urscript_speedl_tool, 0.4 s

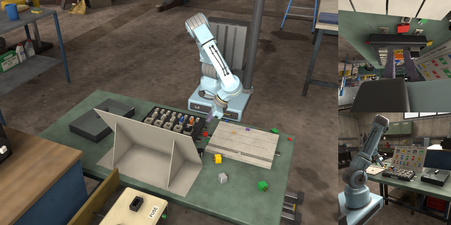R 185 856 1243, -47 88 4, -6 1 -100, 18. Base. Camera 941, 0 56 83, 100 1 0

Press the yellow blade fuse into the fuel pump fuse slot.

speedl(in_tool([-0.141, -0.153, 0.039, 0.08, 0.59, 0.18]), a=5)
rq_move(255)
set_base([0.000, 0.000, 0.000])
